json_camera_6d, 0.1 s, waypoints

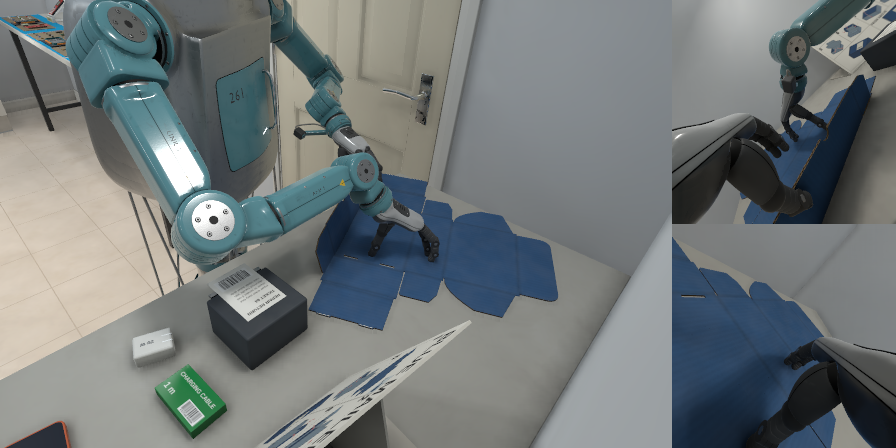R 135 60 857, -1 81 58, 100 3 -2, 96, tips 16 -11 123, 21 106 124, 4 110 124. L 59 -92 953, 22 94 26, -57 -9 82, 61, tips 17 -7 124, 21 -83 125, 4 -83 125. Base. Camera 555, 3 -82 -58
{"right": {"position": [0.135, 0.060, 0.857], "rotation": [0.032, -0.579, 0.814, 0.999, 0.025, -0.021], "gripper": 0.096, "thumb": [0.016, -0.011, 0.123], "index": [0.021, 0.106, 0.124], "middle": [0.004, 0.110, 0.124]}, "left": {"position": [0.059, -0.092, 0.953], "rotation": [-0.794, 0.329, -0.511, -0.565, -0.092, 0.820], "gripper": 0.061, "thumb": [0.017, -0.007, 0.124], "index": [0.021, -0.083, 0.125], "middle": [0.004, -0.083, 0.125]}, "base": [0.000, 0.000, 0.000]}

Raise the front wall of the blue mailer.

{"right": {"position": [0.130, 0.072, 0.863], "rotation": [0.031, -0.579, 0.815, 0.999, 0.029, -0.017], "gripper": 0.090, "thumb": [0.016, -0.010, 0.123], "index": [0.021, 0.106, 0.124], "middle": [0.005, 0.100, 0.127]}, "left": {"position": [0.100, -0.082, 0.948], "rotation": [-0.747, 0.366, -0.555, -0.618, -0.076, 0.782], "gripper": 0.042, "thumb": [0.014, -0.017, 0.124], "index": [0.021, -0.083, 0.125], "middle": [0.004, -0.084, 0.125]}, "base": [0.000, -0.001, 0.001]}
